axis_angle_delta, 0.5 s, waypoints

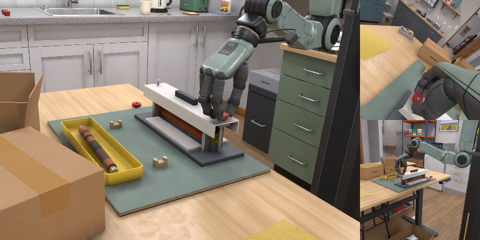R 451 280 127, 0 0 -100, 87 50 0, 21, tips 21 36 148, 30 76 149, 8 77 149, -13 49 75. Base. Camera 714 1079 421, -19 -91 -36, -98 18 5

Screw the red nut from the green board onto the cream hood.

position: 0.0 0.1 -0.1; rotation: -0.01 0.00 -1.00 33.8; gripper: 0.5; thumb: 0.0 1.7 -0.5; index: -0.1 -0.8 -0.2; middle: -0.1 -0.8 -0.3; ring: 0.0 0.1 -0.5
base: 0.0 0.0 0.0
